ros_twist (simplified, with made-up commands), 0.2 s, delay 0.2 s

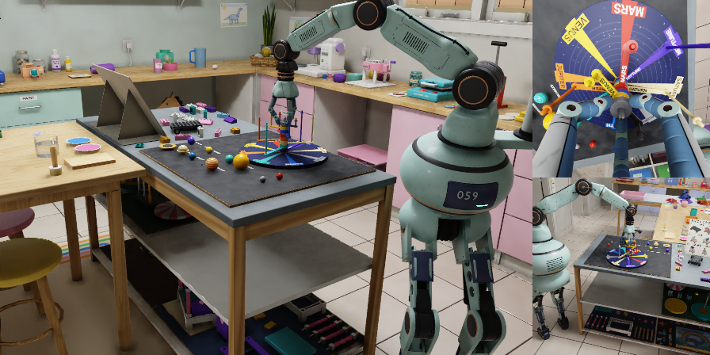R -384 -533 900, 0 1 -100, 19 98 1, 27, tips 0 -22 146, 19 10 146, -18 11 146. Base. Camera 1434 -592 1331, -94 0 -34, -1 100 2

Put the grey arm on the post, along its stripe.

twist: {linear: {x: 0.000, y: 0.000, z: -0.004}, angular: {x: 0.00, y: 0.00, z: 0.00}}
gripper: {position: 0.034}
thumb: {thumb_x: 0.000, thumb_y: -0.028, thumb_z: 0.001}
index: {index_x: 0.023, index_y: 0.012, index_z: 0.002}
middle: {middle_x: -0.028, middle_y: 0.012, middle_z: 0.001}
cmd_vel: {linear: {x: 0.000, y: 0.000}, angular: {z: 0.00}}
